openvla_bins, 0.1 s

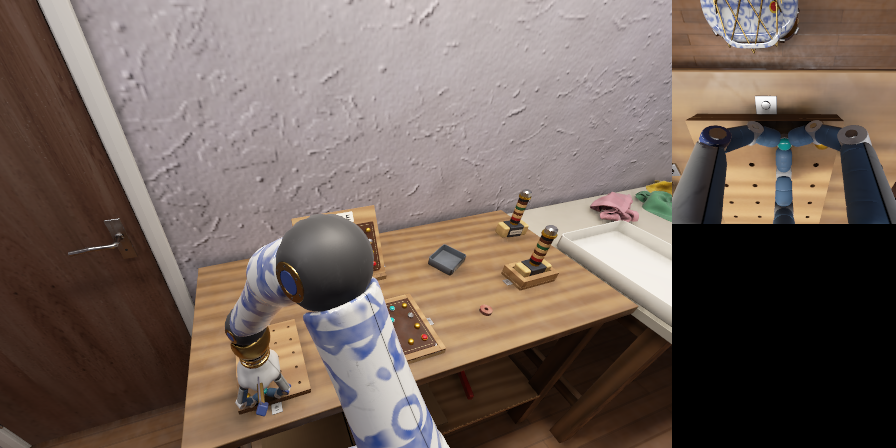R -162 389 689, 0 82 57, -98 -12 18, 11, tips 0 -13 131, 12 7 131, -12 7 131. Base. Camera 729, 0 -82 -57

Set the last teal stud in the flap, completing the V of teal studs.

128 125 126 128 128 128 0 128 128 128 128 128 128 128 128 128 128 128 128
